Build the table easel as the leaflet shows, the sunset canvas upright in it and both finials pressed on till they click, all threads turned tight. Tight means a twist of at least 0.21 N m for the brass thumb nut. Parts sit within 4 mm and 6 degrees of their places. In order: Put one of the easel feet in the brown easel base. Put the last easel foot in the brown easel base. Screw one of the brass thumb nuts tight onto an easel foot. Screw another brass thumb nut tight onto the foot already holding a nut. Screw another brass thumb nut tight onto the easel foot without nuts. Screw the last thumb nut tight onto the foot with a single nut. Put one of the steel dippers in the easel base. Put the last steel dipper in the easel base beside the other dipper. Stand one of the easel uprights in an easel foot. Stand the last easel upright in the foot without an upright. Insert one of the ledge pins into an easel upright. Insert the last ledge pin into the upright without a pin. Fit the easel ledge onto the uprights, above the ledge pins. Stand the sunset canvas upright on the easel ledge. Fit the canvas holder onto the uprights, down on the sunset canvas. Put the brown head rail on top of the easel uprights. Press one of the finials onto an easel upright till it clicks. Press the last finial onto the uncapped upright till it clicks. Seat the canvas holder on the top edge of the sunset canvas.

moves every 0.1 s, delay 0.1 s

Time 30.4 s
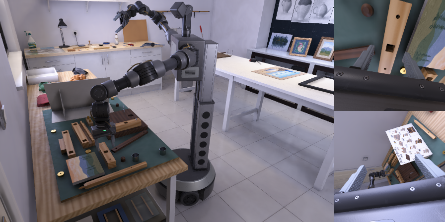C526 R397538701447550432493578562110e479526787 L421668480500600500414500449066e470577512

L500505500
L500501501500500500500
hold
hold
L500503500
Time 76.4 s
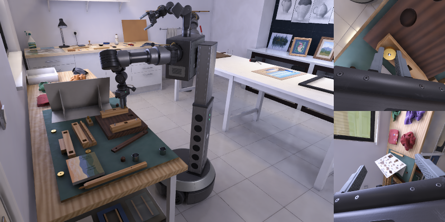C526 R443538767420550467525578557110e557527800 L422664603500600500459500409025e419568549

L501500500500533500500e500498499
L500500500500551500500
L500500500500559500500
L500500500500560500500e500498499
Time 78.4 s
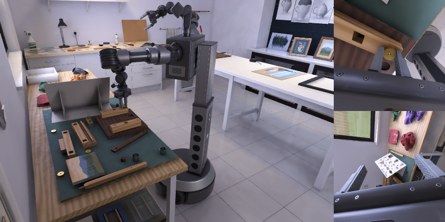C526 R443538767420550467525578557110e557527800 L423664602500600500583500556025e419567549

L499499501501560500500
L499499501500561500500
L500499501501560500500
L500499501501560500500
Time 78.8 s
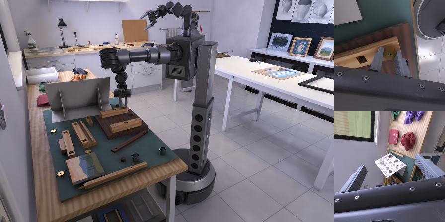C526 R443538767420550467525578557110e557527800 L422664602500600500598500481025e419566549

L500499501501560500500e500497501
L500499501500560501500
L500499501500560501500
L500499501501548501500
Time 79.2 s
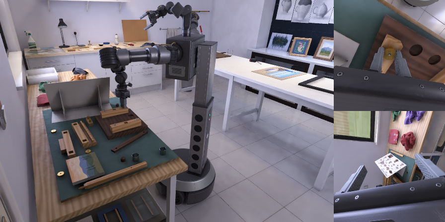C526 R443538767420550467525578557110e557527800 L422664602500600500556500417025e419566550

L500499501501528500500
hold
hold
hold
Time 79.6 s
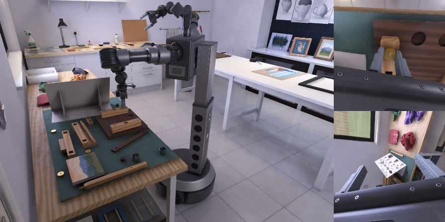C526 R443538767420550467525578557110e557527800 L422664602500600500534500406025e419566549

L501499501500500500510
hold
hold
hold
L500500499500496500500
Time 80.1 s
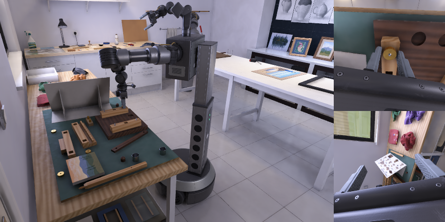C526 R443538767420550467525578557110e557527800 L422664603500600500533500406035e419566550

L500500499500478500500
L500500499500457500500e501500498
L500500500500444500500
L500500500500441500500e500499500
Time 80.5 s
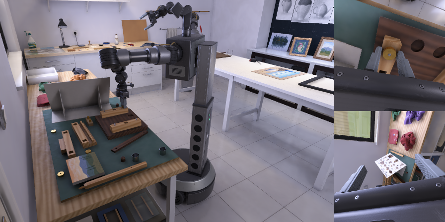C526 R443538767420550467526578557110e557527800 L422664603500600500571500430035e419566549

L500500500500441500500
L500500500500441500500
L500500500500440500500e500499500
L500500500501440500500
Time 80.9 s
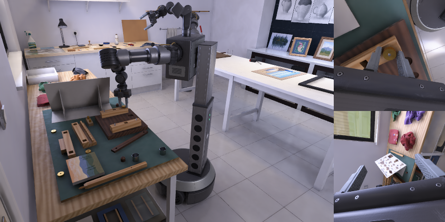C526 R443538767420550467525578557110e557527800 L422664603500600500600500499035e419567549

L500500500501440500500
L501500500500440499500
L500499500500440499500e500499501
L500500500500441500500
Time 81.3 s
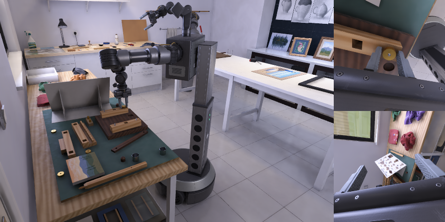C526 R443538767420550467525578557110e557527800 L422664603500600500577499563035e419567549

L500500500500441500500
L500500500500441500500e500499500
L500500500500440499500
L500500500500440499500
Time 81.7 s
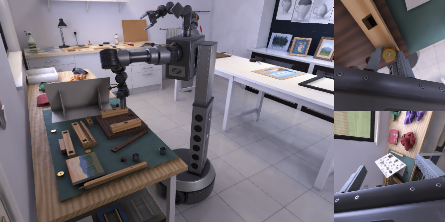C526 R443538767420550467525578557110e557527800 L422664603500600500511500599035e419567549

L500500500500440499500
L500500500500441500500e500500501
L500500500500441500500
L500500500500440500500
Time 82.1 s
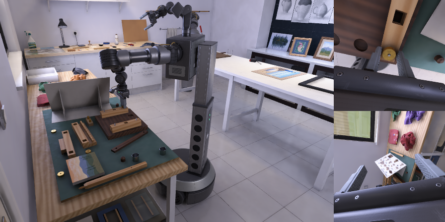C526 R443538767420550467526578557110e557527800 L422664603500600501438499578035e419567548

L500499500500440499500
Re500501500 L501500500500441499500e499499501
L500500500500441499500
L500500500500440500500
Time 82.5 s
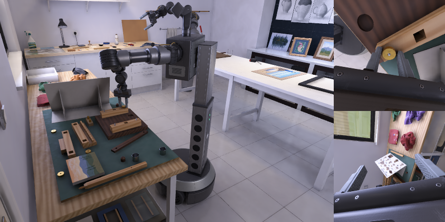C526 R443538767420550467525578557110e557527800 L422664603500600501401500512035e419568548

L500499500500439500500
L501500500500443499482e500499501
L500500500500462499500
hold
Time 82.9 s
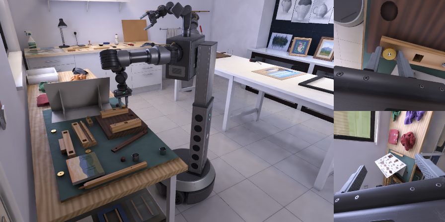C526 R443538767420550467525578557110e557527800 L422664603500600500422500437035e419567549

hold
hold
hold
L500500500500503500500
L500500500500521500500
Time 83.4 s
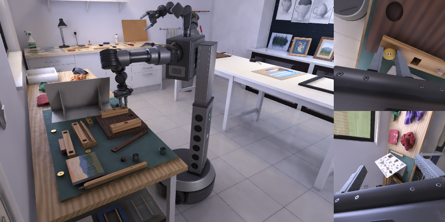C526 R443538767420550467525578557110e557527800 L422664603500600500424500435027e419567549

L500500500500542501500
L500500500500556501500
L500500500500559501500e499498502
L500500500500560501500
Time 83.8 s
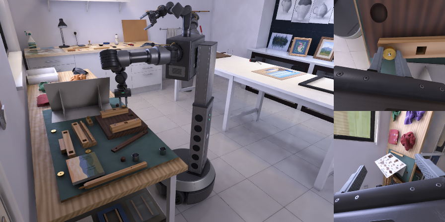C526 R443538767420550467525578557110e557527800 L422664603500600500401501483027e419568548

L500500500500560501500
L500500500500560501500
L500500500500559501500e500498499
L499500500500560501500
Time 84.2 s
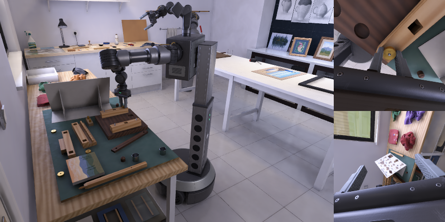C526 R443538767420550467525578557110e557527800 L423664603501600500418501557027e419567549

L499500500500560501500
L499500500501559501500
L499500500501559501500e501498498
L499500500501560501500
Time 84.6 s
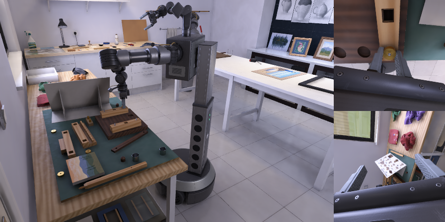C526 R443538767420550467525578557110e557527800 L423664603501600500492500600027e419567549

L499500500501560501500
L499500500501560501500
L499500500501560501500e500497501
L499500501501560500500
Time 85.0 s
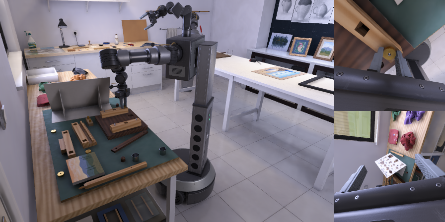C526 R443538767420550467525578557110e557527800 L423664602500600500557500582027e419567549

L499500501500560500500
L499500501500559500500
L500500501500560500500
L500500500500560500500e500499500
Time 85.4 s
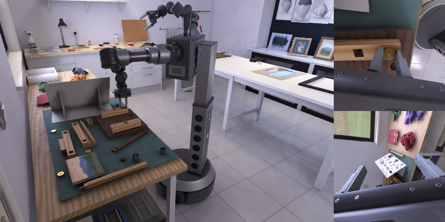C526 R443538767420550467525578557110e557527800 L422664603500600500600500509026e419567550

L500500499500559500500
L500500499500560500500
L500500500500490500500
hold
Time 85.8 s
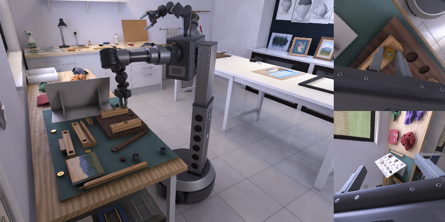C526 R443538767420550467525578557110e557527800 L423664603500600500585500447028e419566549

hold
hold
hold
L500500500500500500517
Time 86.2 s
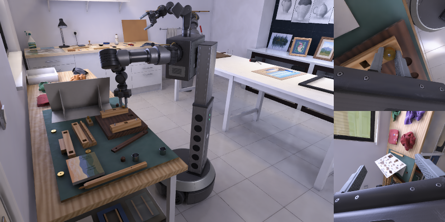C526 R443538767420550467525578557110e557527800 L423664603500600500598500481025e419567549

hold
hold
hold
L500499500
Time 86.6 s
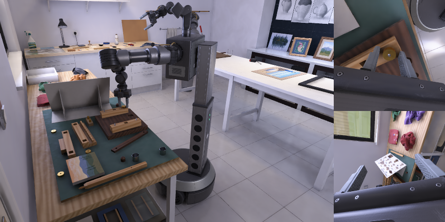C526 R443538767420550467525578557110e557527800 L422664603500600500598500481042e419567549

L500494500
L500487500e501488498
L500477500
L501471500
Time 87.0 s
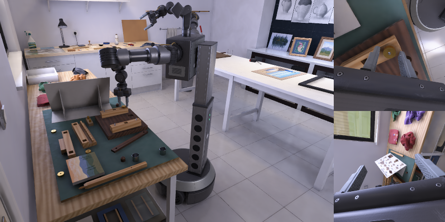C526 R443538767420550467525578557110e557527800 L422660603500600500598500481042e419564549

L501473500
L501481499
L500490499
hold
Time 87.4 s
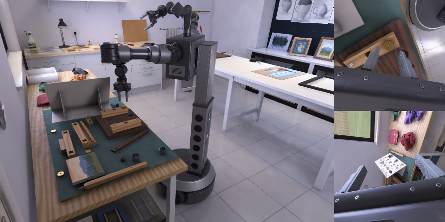C526 R443538767420550467525578557110e557527800 L423652603500600500598500481042e420559547

hold
hold
L500499500500500500512
L500493500
L500485500
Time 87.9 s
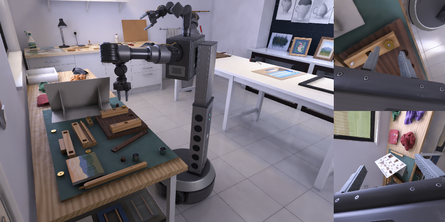C526 R443538767420550467525578557110e557527800 L423652603500600500598500481052e421558547

L500472500
L500461500e508470497
L500454500e511462497
L500454500e512463497
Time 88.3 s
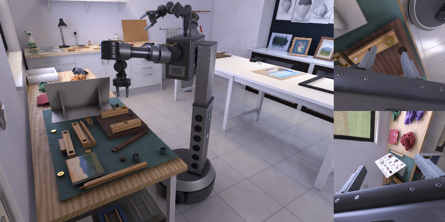C526 R443538767420550467525578557110e557527800 L422643603500600500598500481054e422553546

L500463500e511470498
R500500500 L501474500e509476500
L500487500e505485501
hold
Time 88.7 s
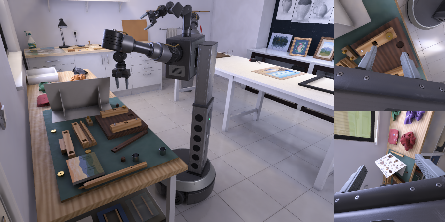C526 R443538767420550467525578557110e557527800 L423628603500600500598500481054e427541545

hold
hold
hold
B500500501
B500500506
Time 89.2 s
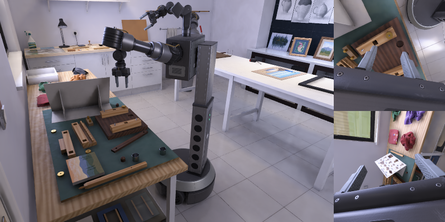C526 R443538767420550467525578557110e557527800 L422627603500600500598500481054e427539545

B500500512
B500500519
B500500525
R499500498 B500500533
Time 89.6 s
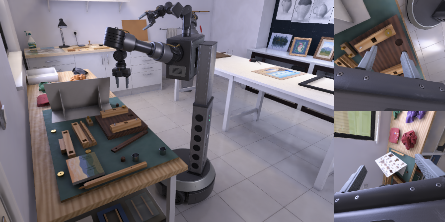C526 R439538765421550465524578558110e552527801 L424627599500600500599500484054e430539542

L500500499 B500500539
B500500544
B500500549
L501500499 B500500555
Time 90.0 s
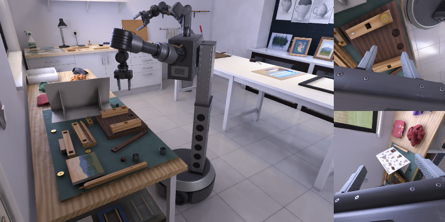C526 R427538752425550456517578560110e536527801 L430627587500600500600500494054e442539530

B500500561
B500500564
R500499499 B500500570
B500500573
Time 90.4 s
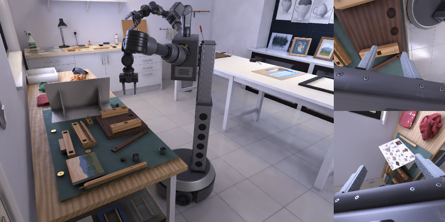C526 R409538728435550443505578562110e503527795 L444627566500600500599500514054e471539511

R500500499 B500500577
R500500499 B500500581
L501500499 B500500583
B500500585
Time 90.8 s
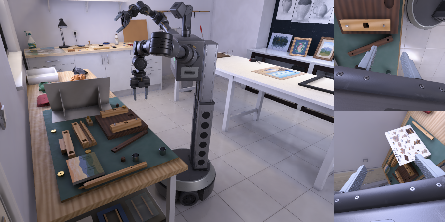C526 R395538695450550430491578562110e470527782 L466627546500600500593500536054e505539498

B500500587
B500500587
B500500589
B500500590
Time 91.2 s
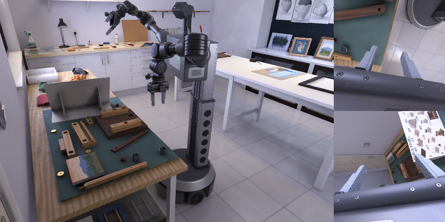C526 R388538662466550420478578559110e446527766 L490627531500600500583500555054e534539493

B500500590
B500500588
B500500587
B500500586
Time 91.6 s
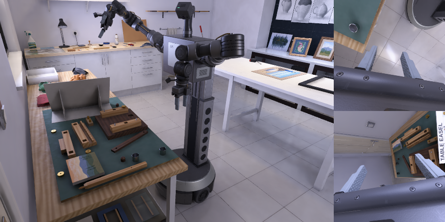C526 R391538617491550414462578550110e414527729 L526627521500600500564500577054e584539498

B500500583
B500500581
B500500577
B500500574
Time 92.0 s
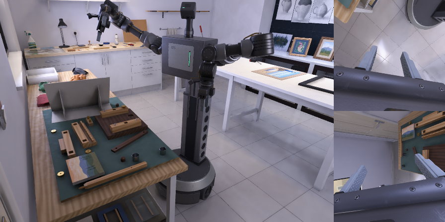C526 R403538582511550414451578539110e399527697 L557627520500600500544500590054e618539512

B500500571
B500500567
B500500561
R500500501 L499500500 B500500555
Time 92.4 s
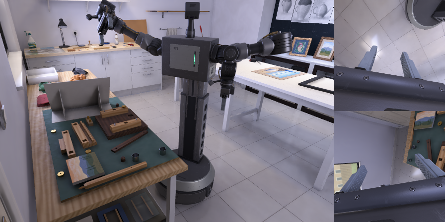C526 R417538558526550418445578530110e393527674 L580627525500600500527500596054e638539525

B500500550
B500500545
R499500501 B500500539
B500500532
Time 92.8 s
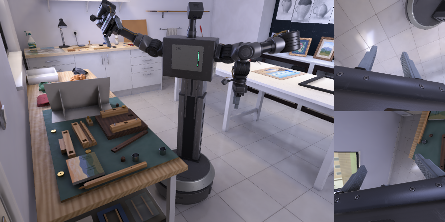C526 R434538539539550423441578521110e391527648 L599627532500600500511500599054e658539543

R499500501 B500500526
L499499500 B500500520
B500500513
R499500501 B500500506
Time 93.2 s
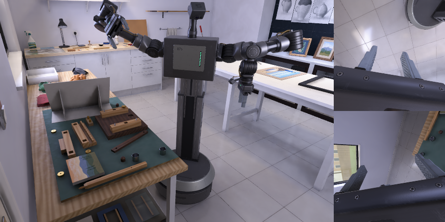C526 R441538532544550426440578517110e391527640 L607627536500600500504500600054e663539549

L499500500 B505500502
B516500500
B531500499
B544500499
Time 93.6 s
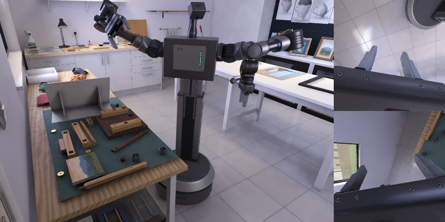C526 R442537530545550426439578516110e391527636 L607626536500600500503500600054e663539548

B555500499
B561500500
R499500498 B564500500
B561500500
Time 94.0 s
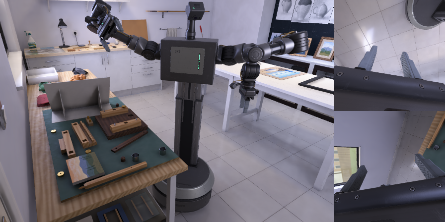C526 R436538508545550426440578516110e385527615 L602627514500600500503500600054e658539527

B557500499
B547500500
B535500500
B521500500
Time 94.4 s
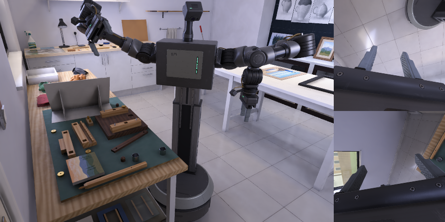C526 R429538482545551426440578516110e379527590 L595627489500600501503499600054e651539502

B507500499
B500500496
B499500490
B499500484
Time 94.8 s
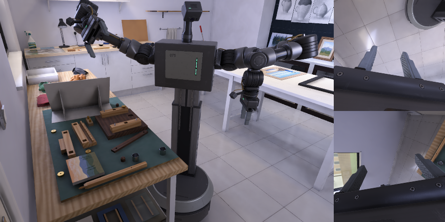C526 R429538480545550426440578516110e378527588 L594627486500600500504500600054e650539499

B500500478
B500500473
R499500501 L499500500 B500500468
B500500463
